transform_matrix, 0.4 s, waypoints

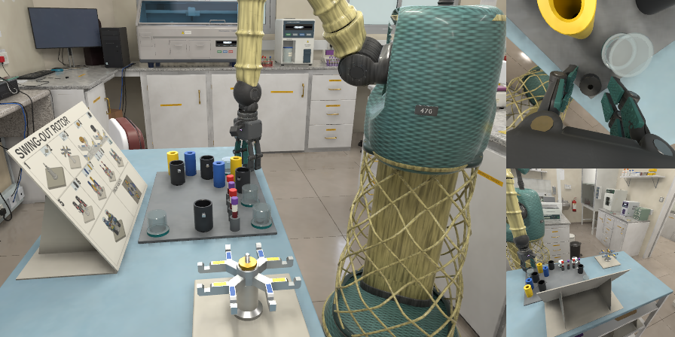R 348 -503 37, 0 0 -100, -41 -91 0, 52. Camera 1387 5 475, -84 -40 -37, -43 90 1
matrix: 0.912 -0.409 -0.001 0.348 -0.409 -0.912 0.003 -0.503 -0.002 -0.002 -1.000 0.037; gripper: 0.052

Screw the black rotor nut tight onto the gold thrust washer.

matrix: 0.913 -0.409 -0.001 0.348 -0.409 -0.913 0.003 -0.503 -0.002 -0.002 -1.000 0.037; gripper: 0.012
